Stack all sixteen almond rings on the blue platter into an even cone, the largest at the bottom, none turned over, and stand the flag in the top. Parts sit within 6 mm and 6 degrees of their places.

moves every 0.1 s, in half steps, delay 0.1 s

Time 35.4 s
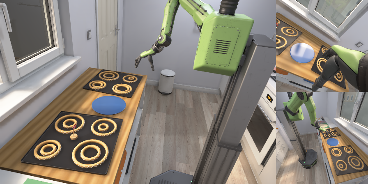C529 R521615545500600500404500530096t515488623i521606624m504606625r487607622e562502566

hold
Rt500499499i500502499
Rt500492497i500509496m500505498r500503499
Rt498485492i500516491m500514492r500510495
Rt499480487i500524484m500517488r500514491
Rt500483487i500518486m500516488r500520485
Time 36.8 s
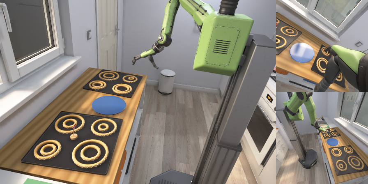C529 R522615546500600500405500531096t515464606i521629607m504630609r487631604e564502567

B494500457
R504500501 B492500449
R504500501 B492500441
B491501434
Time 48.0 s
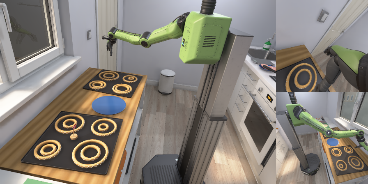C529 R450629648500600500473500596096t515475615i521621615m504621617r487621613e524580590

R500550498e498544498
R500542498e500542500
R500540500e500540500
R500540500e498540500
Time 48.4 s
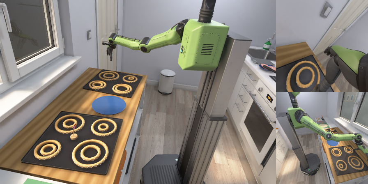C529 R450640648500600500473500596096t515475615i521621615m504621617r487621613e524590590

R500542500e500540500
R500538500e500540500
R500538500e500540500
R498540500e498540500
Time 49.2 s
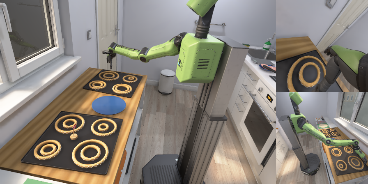C529 R450659648500600500473500596096t515475615i521621615m504621617r487621613e524608590

R500538500e498540500
R500538500e500540500
R500540500e500540500
R500536500e500540500
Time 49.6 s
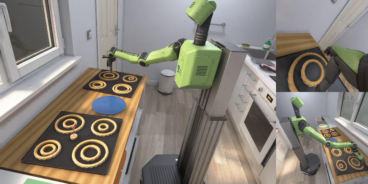C529 R450668648500600500473500596096t515475615i521621615m504621617r487621613e524618590

R500524500e500534502
R498512500e500518502
hold
R500500498
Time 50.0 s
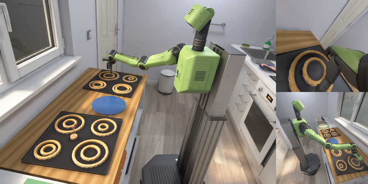C529 R450672648500600500473500596096t515475615i521621615m504621617r487621613e524625590

hold
hold
hold
Rt504498502r500492506
Rt505507506r499483506
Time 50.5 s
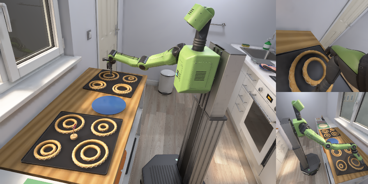C529 R450672648500600500473500596096t515475615i521621615m504621617r487621613e524625590

Rt503512507r498483506
Rt497512506r496482505
Rr496482503
Rr498482502
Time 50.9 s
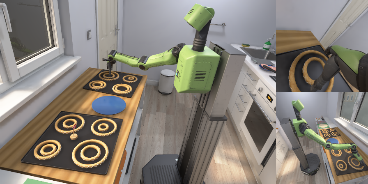C529 R450672648500600500473500596096t517485622i521621615m504621617r484600621e524625590

Rr500483500
Rr502483499
Rr502484498
Rr502484497
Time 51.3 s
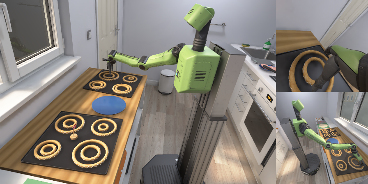C529 R450672648500600500473500596096t515487623i521621615m504621617r484578621e524625590

Rr502484495
Rr502485495
R500502500r501494498
R498514498496500499500r501495497
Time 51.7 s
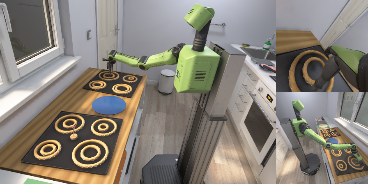C529 R450672648500600500473500596096t515487623i521621615m504621617r487558616e524625590

R495526495492500497500r501495497
R495532495492498497500
R497532495496496499500r501495497
R500526498500496500500r501495497
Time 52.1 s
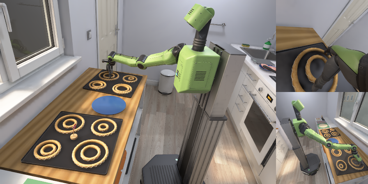C529 R449678647501600495472505596096t515487623i521621615m504621617r488553613e521622589

R502520500500496500500r501495497
R502512500r500495497
Rr500495497
Rr501495497
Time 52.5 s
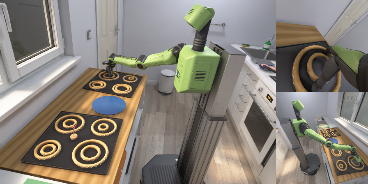C529 R449682647502600495470505595096t515487623i521621615m504621617r488547609e520622588

Rr501496496
Rt501495498r501496496
Rt501487495r500496496
Rt503487494r500496496
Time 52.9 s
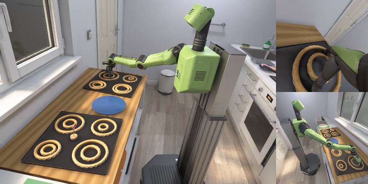C529 R449682647502600495470505595096t515484622i521621615m504621617r489542605e520622588

Rt503489495r501496496
Rt505492496r501496496
Rt502490495r501496496
Rt502490494r500496496
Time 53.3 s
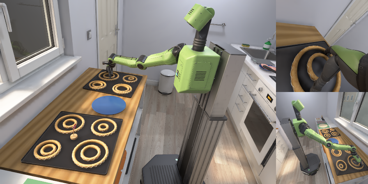C529 R449682647501600496470504595096t518480620i521619616m504618617r490537600e520623588

Rt501489494r500497496
Rt501489494r500497496
Rt500488493m500504498r501497496
hold
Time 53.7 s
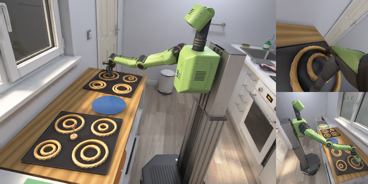C529 R450682647501600496470504595096t519479620i521619616m504617618r490533595e521623588

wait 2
R498500498
R498498498
R498496500
R498494500
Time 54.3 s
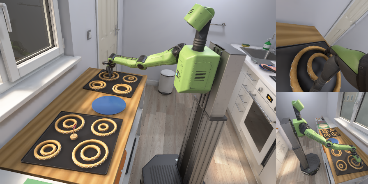C529 R450681647502600496470505595096t518478619i521617617m504616617r491531593e521623588

R500490500500502500500
R500480500500504500500
R500474500500504500500
R500472500500504500500
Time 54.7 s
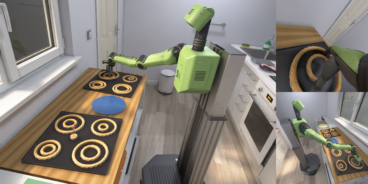C529 R449679647502600495472505596096t518478619i521617617m504616618r491531593e521623588

R500474500500504500500
R498482500
hold
hold
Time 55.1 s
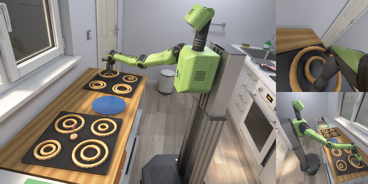C529 R449674647501600495474505596096t518478619i521617617m504616618r491531593e521622589

hold
R502496484500504500500
R505492466500508500500
R507492450500508500500
R509490437500506500500
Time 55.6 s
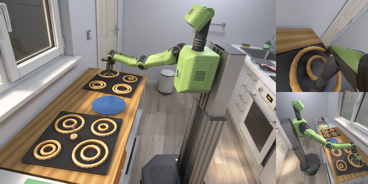C529 R450674643501600495477505597096t518478619i521617617m504616618r491531593e522625589

R509492422
R510494411500498500500
R511496405500490500500
R512498401500482500500
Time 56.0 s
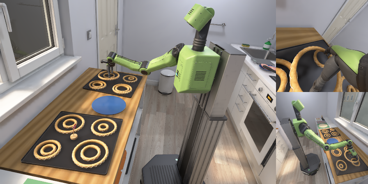C529 R452672627501600496479504598096t518477619i521617617m504616618r491531593e528634586

R510500398500476500500
R510502400500470500500
R509502402500468500500
R509502406498466500500
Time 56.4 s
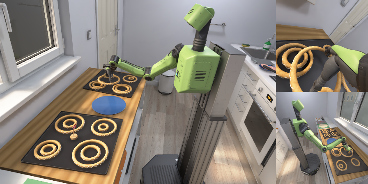C529 R454672606501600497462503592096t518477619i521617617m504616618r491531593e535644582

R506502412498466500500
R506502414498466500500
R507502418500464500500
R509500420500464500500
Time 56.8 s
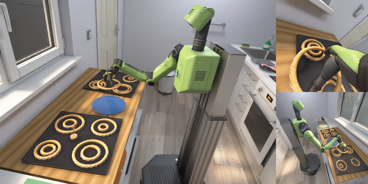C529 R456672587501600497440503580096t518477619i521617617m504616618r491531593e540651575

R509500420500466502500
R507502420498466502500
R507502422498466500500
R509500422500466500500
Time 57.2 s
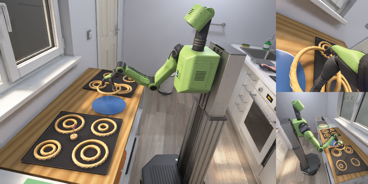C529 R458672570501600497420502561096t518477619i521617617m504616618r491531593e543657567

R509500422500466500500
R509502420498466500500
R509500420498466500500
R509500422500466502500
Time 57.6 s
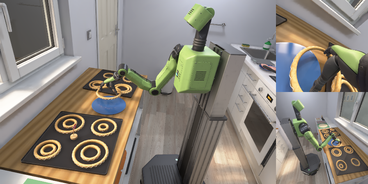C529 R460673553502600498407503538096t518477619i521617617m504616618r491531593e545661557

R508500424500468502500
R508500428498470500500
R506500440498474500500
R504500454500480500500
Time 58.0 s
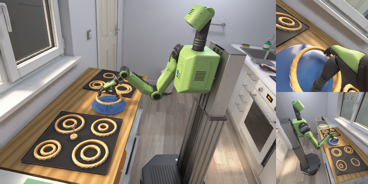C529 R462673537502600498401502514096t518477619i521617617m504616618r491531593e546664545

R504500474
R501500490498498500500
hold
R500500500500500500500
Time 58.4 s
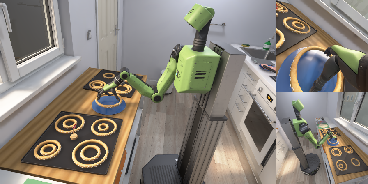C529 R463673530502600498400502504096t518477619i521617617m504616618r491531593e547664540

R500500500
R500508500
R500518498
R500522498
